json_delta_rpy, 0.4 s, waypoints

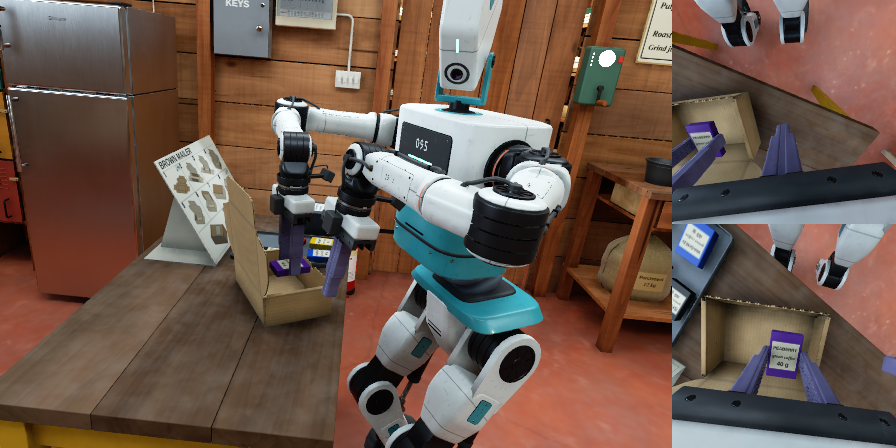R 415 -42 104, 0 -1 -100, -10 99 -1, 51. L 380 121 121, 15 -9 -98, -10 99 -10, 0. Base. Camera 681 860 541, -36 -87 -34, -93 35 8

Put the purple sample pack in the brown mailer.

{"right": {"position": {"x": 0.4, "y": -0.5, "z": -25.1}, "rotation": {"roll": 0.4, "pitch": -0.1, "yaw": 0.0}, "grip": 0.32}, "left": {"position": {"x": 0.1, "y": 0.1, "z": -0.5}, "rotation": {"roll": -0.1, "pitch": 0.0, "yaw": 0.0}}}
